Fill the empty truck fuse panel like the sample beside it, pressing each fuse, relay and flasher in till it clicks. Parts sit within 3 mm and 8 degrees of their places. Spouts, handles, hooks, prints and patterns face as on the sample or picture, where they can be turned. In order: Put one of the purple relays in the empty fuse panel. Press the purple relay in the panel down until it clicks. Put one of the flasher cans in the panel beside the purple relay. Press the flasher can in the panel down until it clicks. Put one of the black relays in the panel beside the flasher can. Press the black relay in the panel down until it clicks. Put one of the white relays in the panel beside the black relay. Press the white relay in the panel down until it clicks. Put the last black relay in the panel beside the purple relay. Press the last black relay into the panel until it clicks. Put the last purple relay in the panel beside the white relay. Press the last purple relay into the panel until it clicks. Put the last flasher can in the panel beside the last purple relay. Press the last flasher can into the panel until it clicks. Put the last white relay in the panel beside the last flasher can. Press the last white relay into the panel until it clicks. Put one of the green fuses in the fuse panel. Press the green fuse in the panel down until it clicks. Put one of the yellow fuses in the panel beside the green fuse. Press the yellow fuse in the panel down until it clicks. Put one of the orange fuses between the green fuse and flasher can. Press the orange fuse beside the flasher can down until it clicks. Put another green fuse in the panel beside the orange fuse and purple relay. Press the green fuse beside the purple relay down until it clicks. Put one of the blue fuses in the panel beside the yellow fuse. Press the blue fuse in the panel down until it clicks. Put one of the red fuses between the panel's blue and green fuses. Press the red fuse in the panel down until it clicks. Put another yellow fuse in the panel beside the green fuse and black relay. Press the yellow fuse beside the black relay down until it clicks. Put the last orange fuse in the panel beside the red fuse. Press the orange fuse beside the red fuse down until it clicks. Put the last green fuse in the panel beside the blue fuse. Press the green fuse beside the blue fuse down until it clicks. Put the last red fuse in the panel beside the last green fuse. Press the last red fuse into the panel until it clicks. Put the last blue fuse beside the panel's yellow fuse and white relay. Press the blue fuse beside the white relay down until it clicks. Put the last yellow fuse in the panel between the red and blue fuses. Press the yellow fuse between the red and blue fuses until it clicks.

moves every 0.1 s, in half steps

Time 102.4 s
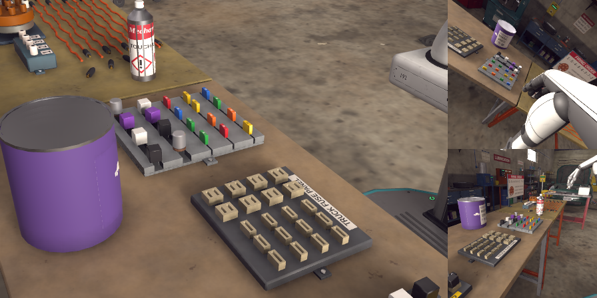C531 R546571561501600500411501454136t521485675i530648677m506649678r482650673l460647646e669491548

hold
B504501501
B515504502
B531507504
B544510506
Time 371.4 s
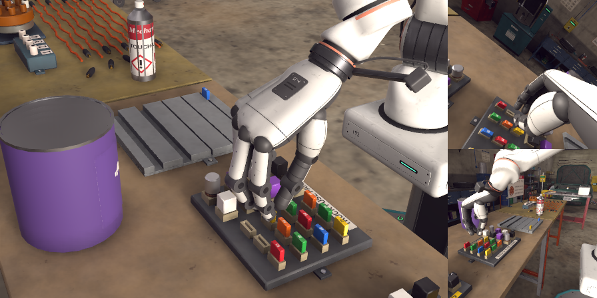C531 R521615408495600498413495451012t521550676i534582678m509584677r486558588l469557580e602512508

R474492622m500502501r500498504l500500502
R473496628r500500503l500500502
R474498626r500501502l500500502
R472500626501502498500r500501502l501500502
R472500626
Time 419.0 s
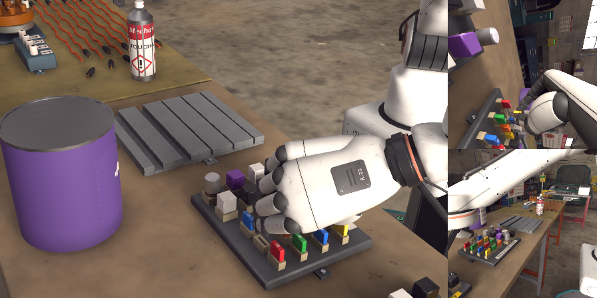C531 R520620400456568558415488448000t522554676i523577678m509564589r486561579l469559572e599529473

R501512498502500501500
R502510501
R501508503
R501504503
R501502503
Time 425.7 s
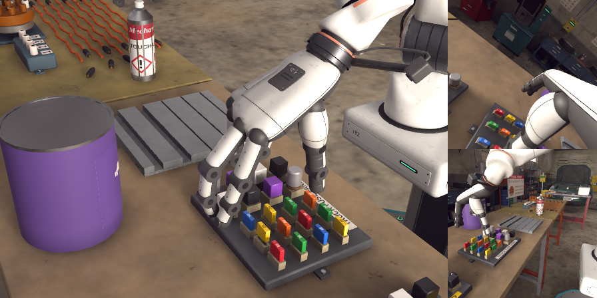C531 R519611402495600499413495451136t522486676i533644679m509648678r486557594l469555585e601512506

Rt500508501m500495500
Rt499506500i500504498m500495500
Rt499505500m500495500
Rt500505500i500507498m500495500
Rt500505500i501510497m500495500
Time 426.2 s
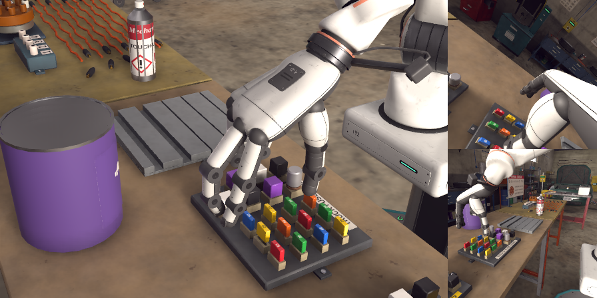C531 R519611402495600499413495451118t521498677i533637680m509639678r486557594l469555585e601512506

Rt500505500m500495500
Rt500505500m500495500
Rt500505500i500506498m500495500
Rt500505500m500495500
Rt500505500m500495500
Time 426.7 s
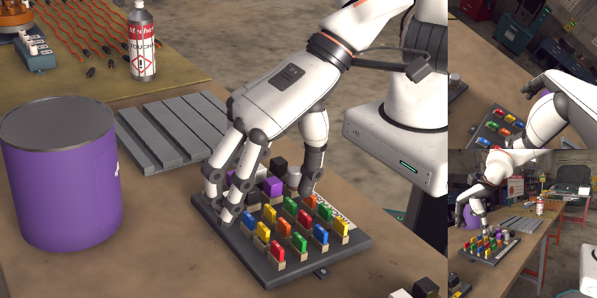C531 R519611402495600499413495451109t521506677i533642679m508630678r486557594l469555585e601512506

Rt500504500m501495500
Rt500504500m501495500
Rt500504500m500495500
Rt500504500m500495500
Rt500504500m500495500
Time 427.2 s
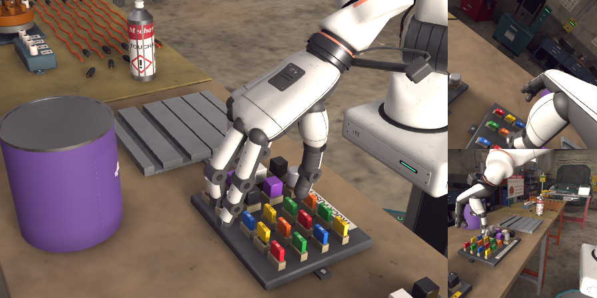C531 R519611402495600499413495451099t521512677i533642679m509622678r486557594l469555585e601512506

Rt500503500m500495500
Rt500503500m500495500
Rt500503500m500495500
Rt500503500m500495500
Rt500503500m500495500
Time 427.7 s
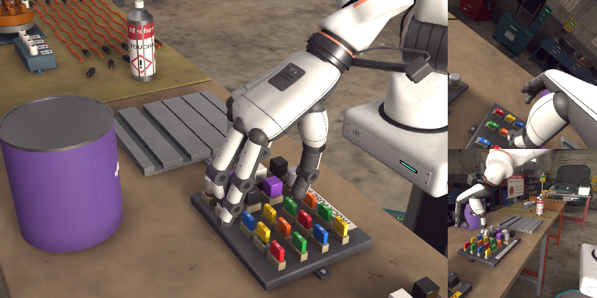C531 R519611402495600499413495451090t521517677i533642679m509614678r486557594l469555585e601512506

Rt500503500m500495500
Rm500495500
Rt500502500m500495500
Rt500502500m500495500
Rt500502500m500495500
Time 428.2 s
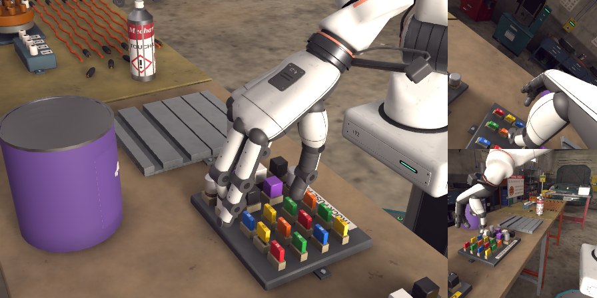C531 R519611402495600499413495451082t521520677i533642679m509606678r486557594l469555585e601512506

Rt500502500m500495500
Rt500502500m500495500
Rt500502500m500495500
Rt500502500m500495500
Rt500502500m500495500
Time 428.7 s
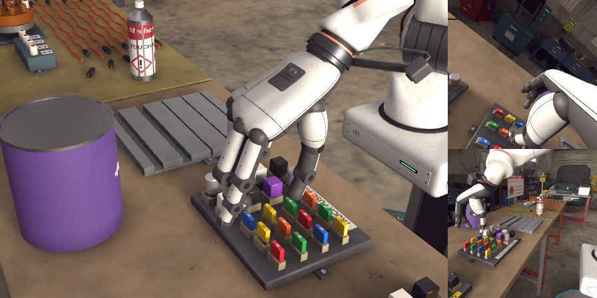C531 R519611402495600499413495451075t521523677i533642679m509598678r486557594l469555585e601512506

Rt500502500m500495500
Rt500502500m500495500
Rt500502500m500495500
Rt500502500m500495500
Rt500502500m500495500
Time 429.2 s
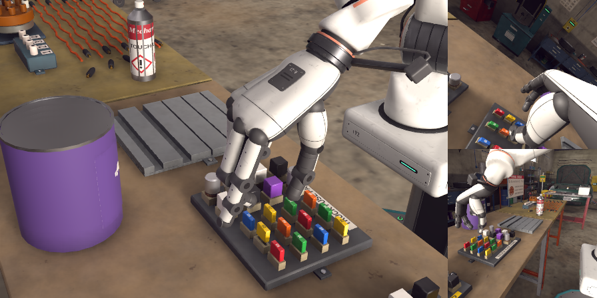C531 R519611402495600499413495451068t522526677i533642679m509590678r486557594l469555585e601512506

Rt500502500m500495500
Rt500502500m500495500
Rt500503500m500495500
Rm500495500
Rt500503500m500495500
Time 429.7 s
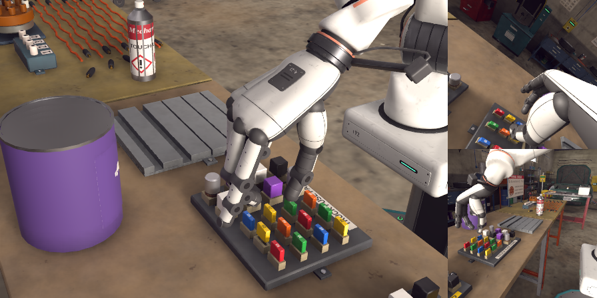C531 R519611402495600499413495451061t522529677i533642679m509582678r486557594l469555585e601512506

Rt500503500m500495500
Rm500495500
Rt500503500m500495500
Rt500503500
Rt500503500
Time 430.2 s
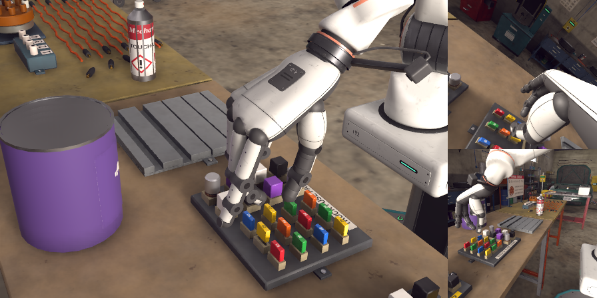C531 R519611402495600499413495451053t522534677i533642679m509574678r486557594l469555585e601512506

Rt500503500
Rt500503500
Rt500503500
Rt500503500
R501500503t499503500
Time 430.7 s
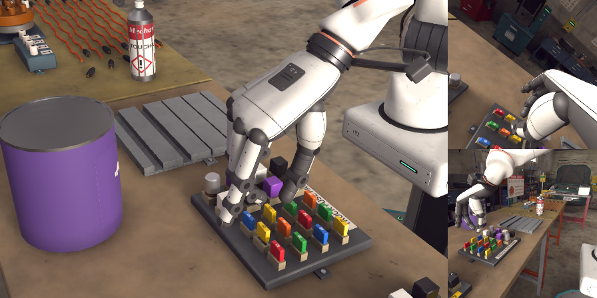C531 R519611402495600499413495451048t522538677i533642679m509573678r486557594l469555585e601512506

Rt499503500
R499500502t500503500
R499500502t500503500
R501502503t500503500
R501502503t500503500
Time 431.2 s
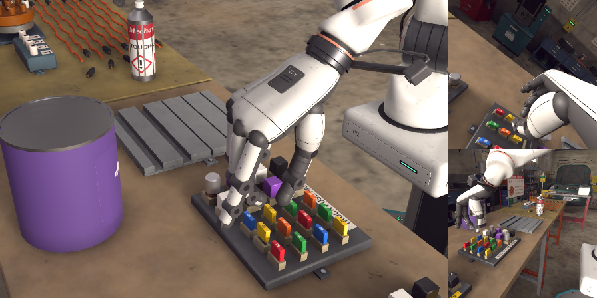C531 R519612402495600499413495451043t521543677i533642679m509573678r486557594l469555585e601512506

R501502503
R501504503t500502500
R501504503t500503500
R501504503
R500504504t500503500
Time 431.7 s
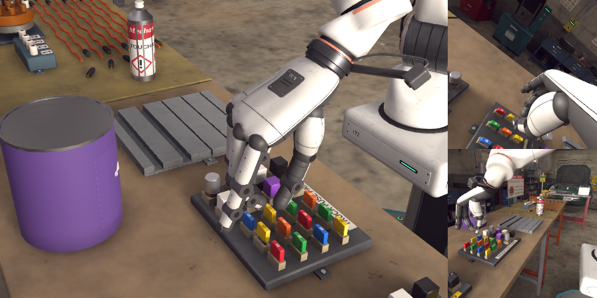C531 R519613402495600499413495451039t522547677i533642679m509573678r486557594l469555585e601513506

R500506504
R499506502t500502500
R499506502t499503500
R501506503
R501506503t500503500
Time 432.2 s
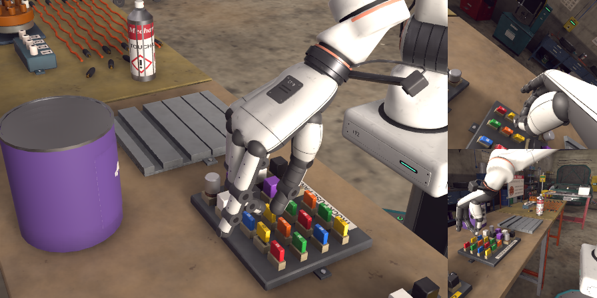C531 R519615402495600499413495451035t521551677i533642679m509573678r486557594l469555585e600513505

R501506503t500503500
R501506503
Rt500503500
hold
Rt500503500
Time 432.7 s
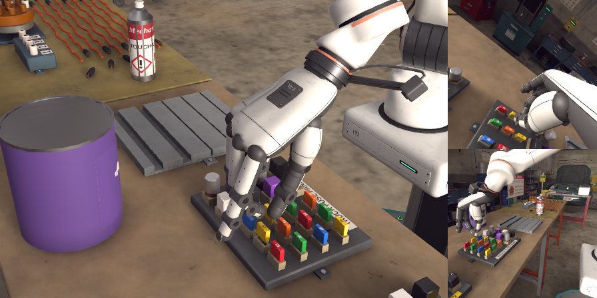C531 R519617402495600499413495451031t522555677i533642679m509573678r486557594l469555585e600513504

Rt500503500
hold
Rt500503500
Rt500500499i500504499m500499499
Rt501507497i500499500m500495498r500500498l501501498
Rt500502500i500501499m500499500r500500501l501500500
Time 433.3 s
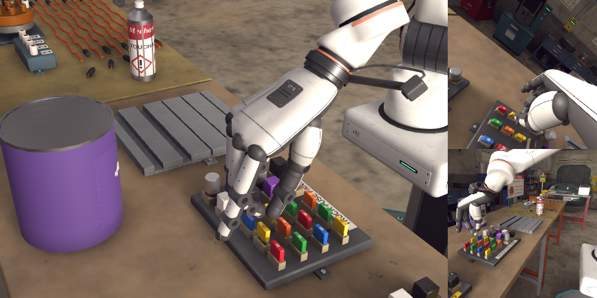C531 R519616402495600499413495451028t522559676i533643679m509573678r486557593l470555584e600513505

Rt499500501i501500499m500501500r500500501
Rt499500501i501504498r500500501l500500501
Rt499501500i501505498
Rt500501500
Rm500499500
Rt500505498i500507498m500497499r500500499l500500499
Rt499500500i500510498m500499500r500500499l501500500
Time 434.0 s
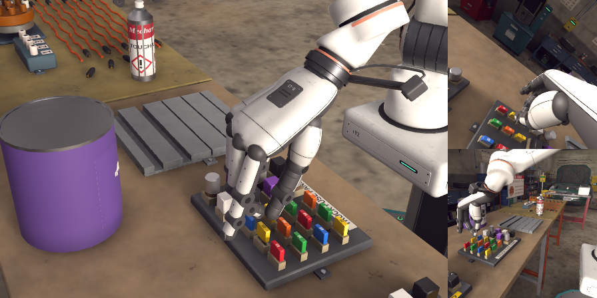C531 R519616402495600499413495451024t522560677i533637680m509574678r486557594l470555584e600513505

Rt499500500i500505498r499500500
Rr500500501
Ri500496500
hold
Ri500497500
Ri500497500
hold
Ri500497500
Rt500499500
Ri501498500
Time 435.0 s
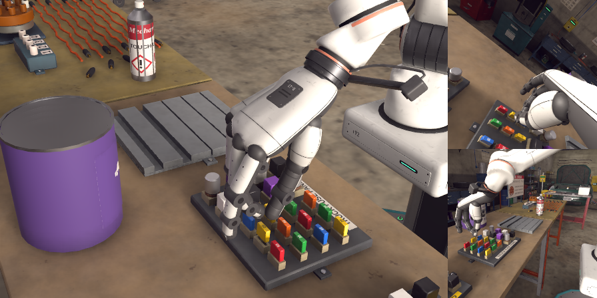C531 R519616402495600499413495451024t522559677i533634679m509574678r486557594l470555585e600513505

Ri501498500
Rt499499500i500498500
Ri500498500
Ri500498500
Ri500498500
Rt500499500i500498500
Ri500498500
Ri500498500
Ri500498500
Rt500499500i500498500
Ri500497500
hold
Ri500498500
Ri500497500
hold
Rt500499500i500497500
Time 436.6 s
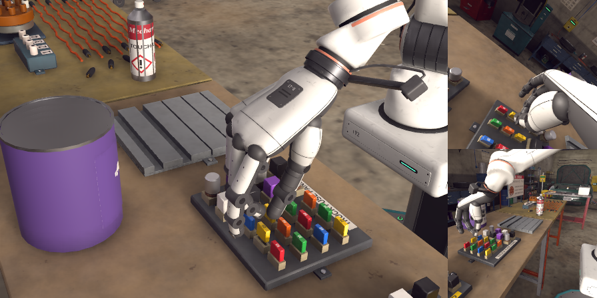C531 R519616402495600499413495451021t521556677i534623679m509573678r486557594l470555585e600513505

Ri500497500
Ri500497500
Ri500497500
Ri500497500
Ri500497500
Ri500496500
Ri500496500
Ri500496500
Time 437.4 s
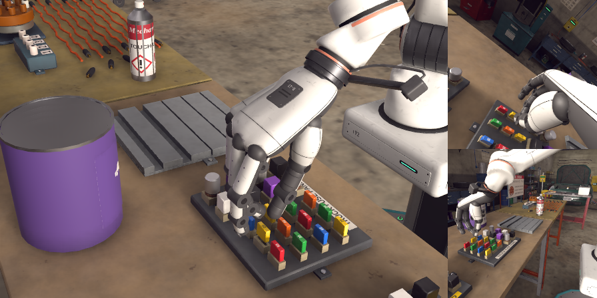C531 R519616402495600499413495451018t521555677i534615679m509573678r486557594l470555585e600513505

Ri500495500
Ri500495500
Ri500494500
Ri500494500
Ri500494500
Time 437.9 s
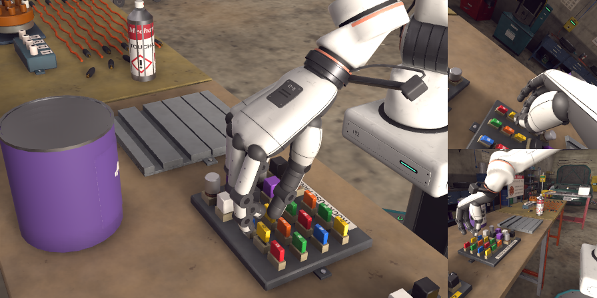C531 R519616402495600499413495451014t521555677i534607679m509573678r486557594l470555585e600513505

Ri500493500
Ri500493500
Ri500493500
Ri500493500
Ri500493500
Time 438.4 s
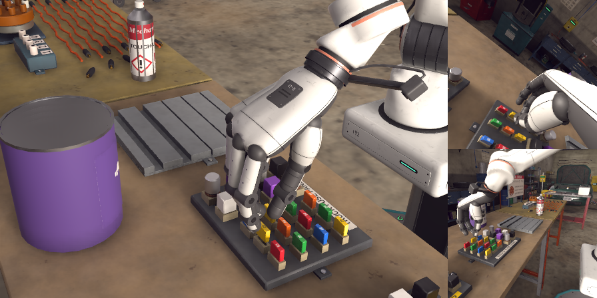C531 R519616402495600499413495451008t521555677i534596679m509573678r486557594l470555585e600513505

Ri500493500
Ri500493500
Ri500493500
Ri500493500
Ri500493500
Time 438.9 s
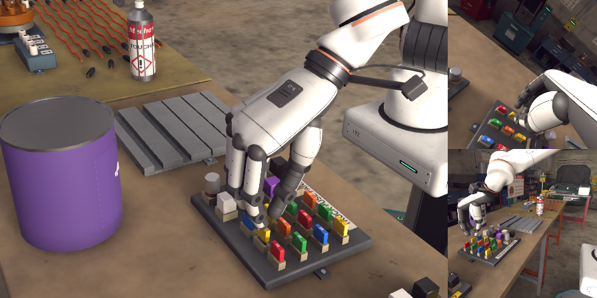C531 R519616402495600499413495451002t521555677i534584679m509573678r486557594l470555585e600513505

Ri500493499
Ri500492499
Rt500504499i500497499m500498499r500500499
Rt501515495i499494498m499493497r500501497l500500497
Rt502525491i497491496m499489494r500500496l500500496
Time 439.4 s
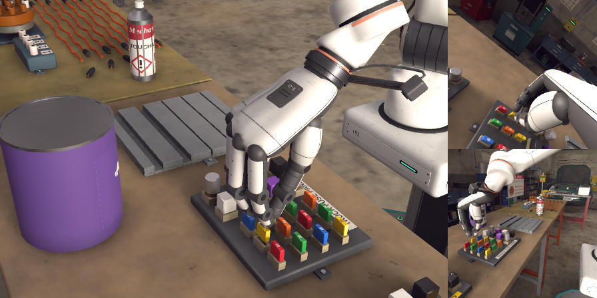C531 R519616402495600499413495451000t522559676i533575677m509572677r486557593l470555584e600513505

Rt502524491i497490496m499489494r500500496l501501496
R499504502t501514495i499495498m499493497r500500496l501501496
R500512500498500499500t501506497i500498499m499497498r499500496l501501496
R499514502t500498500i501502501m499501500r499501496l501501497
R501512503r500501496l500501497
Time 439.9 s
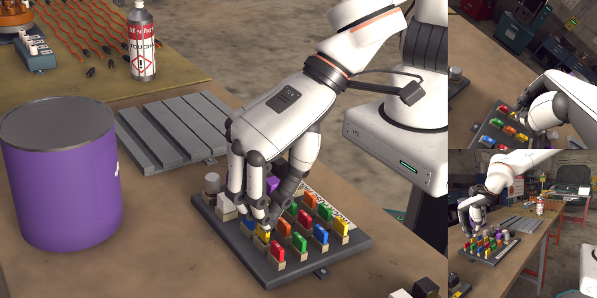C531 R519619402495600498413495451000t522560675i533575677m508572677r486557586l470557577e599513504

R501518503r500501497
R499528502r500502499
R498538504r499501501l501500501
R500544504t501510497i499495498m500499501l501500502
R501538507t501513495i499494497m500497501
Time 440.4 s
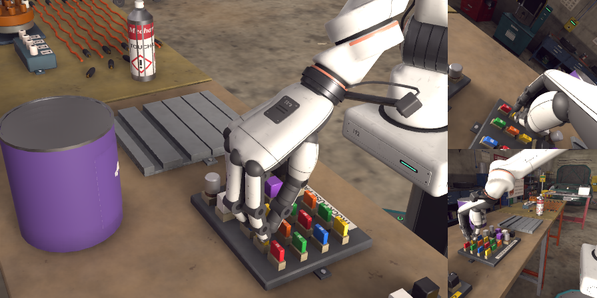C531 R519622401494600498413494451000t523558676i534575678m508568673r486559585l470558577e598514502

Rt500512496i499495498m500499502
R501536507t499507498i499499500m501501503
Rt499505499i499500500m501503504r500500501l500499501
R501532507r500499502l500499502
R502516505
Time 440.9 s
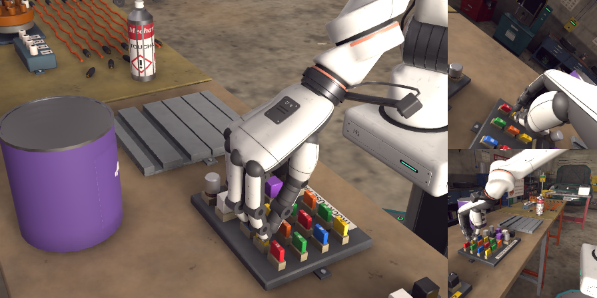C531 R519622402494600498413494451000t523558676i533575677m508565673r486558586l469557578e598514502

R503498506t499504499m500503503r500500501
R503480506t500501500i500499500m500500501
R503460508t500499500i500499500m500499498r500501499l500500499
R504440531501500498500t499495500i500504500m500507500r500500501l500500501
R507432560502500496500t498490500i500510500m501516502r500500503l501500502
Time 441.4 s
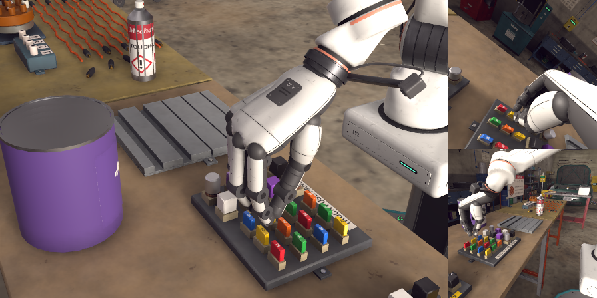C531 R519614405495600499413496451000t524556676i533576677m508568674r486558587l469557579e601512507

R509442586500500496500t498484500i500514500m501522503r500498504
R512458601500500496500t499482500i500516500m500519502r500499504l501500502
R514476611502500496500t499482500i500517500m500519501r500500503l500500502
R514486611502500496500t499489501i501512501r500500502l500500502
R512492606l500500502
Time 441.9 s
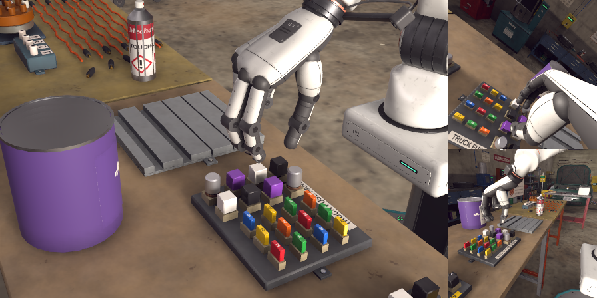C531 R523604431498600498413498451047t521532677i533600678m509600677r486557593l469556583e615509527

R510494596504500497500t500499500r500500501
R509496573l501499501
R506500553504500497500l501499501
R503500529
hold
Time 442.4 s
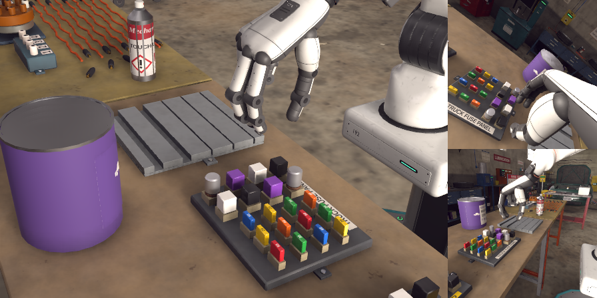C531 R525604448500600499413499451050t521531677i534602678m509602677r486557594l470556584e625510536

hold
hold
hold
hold
R500502500
hold
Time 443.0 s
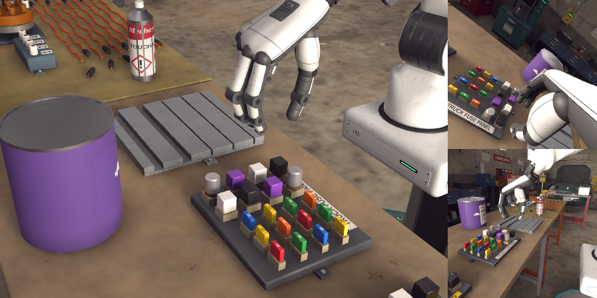C531 R525604448500600500413500451050t521531677i534602678m509602677r486557594l470555584e625510536

hold
hold
hold
hold
hold
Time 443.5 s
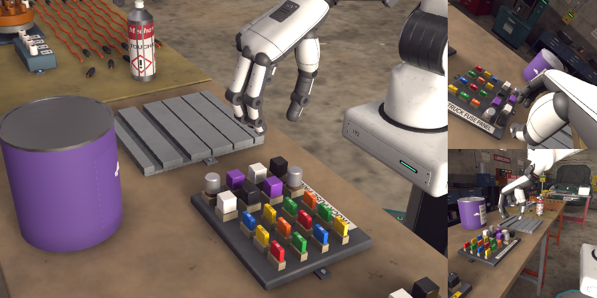C531 R525604448500600500413500451050t521531677i534602678m509602677r486557594l470555584e625510536

hold
hold
hold
hold
hold
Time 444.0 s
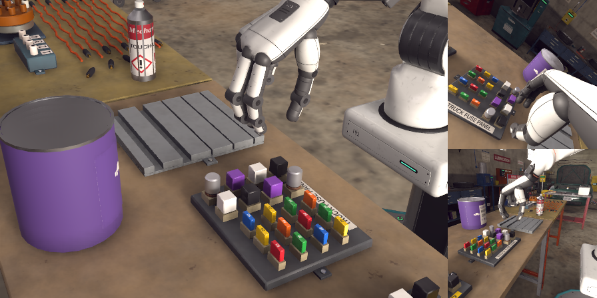C531 R525604448500600500413500451050t521531677i534602678m509602677r486557594l470555584e625510536

done
